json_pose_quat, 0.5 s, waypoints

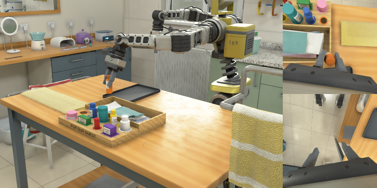R 429 25 183, 0 1 -100, -31 95 1, 75. L 327 621 126, 14 38 -91, 94 -33 1, 30. Base. Camera -644 1752 553, 54 -78 -31, -82 -57 1
{"right": {"position": [0.429, 0.025, 0.183], "rotation": [0.001, -0.155, 0.988, 0.003], "gripper": 0.075}, "left": {"position": [0.327, 0.621, 0.126], "rotation": [0.119, -0.797, -0.568, -0.172], "gripper": 0.030}, "base": [0.000, 0.000, 0.000]}

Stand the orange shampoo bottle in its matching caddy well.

{"right": {"rotation": [0.000, -0.155, 0.988, 0.003]}, "left": {"position": [0.328, 0.787, 0.112], "rotation": [0.127, -0.778, -0.592, -0.171], "gripper": 0.027}}
